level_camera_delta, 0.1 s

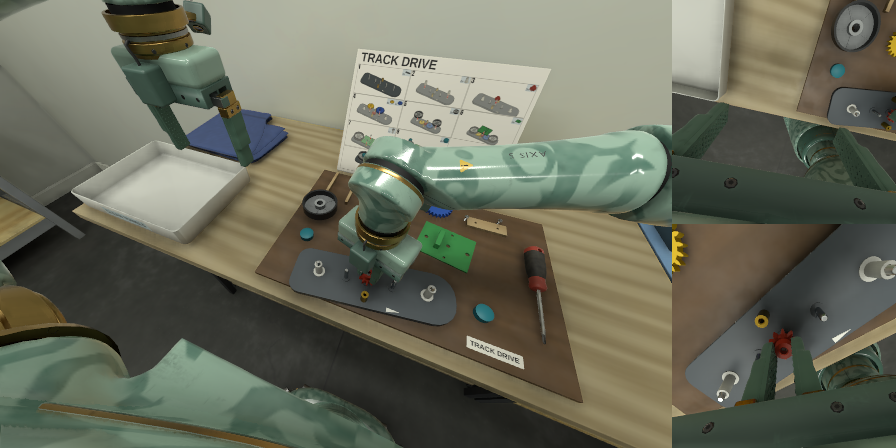R 59 365 184, 0 100 0, 75 0 -66, 17. L -187 189 299, 0 100 0, 93 0 -36, 110. Base. Camera 425, 0 78 63, 100 0 0

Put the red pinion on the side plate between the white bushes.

R500511500500500500483 B500500500
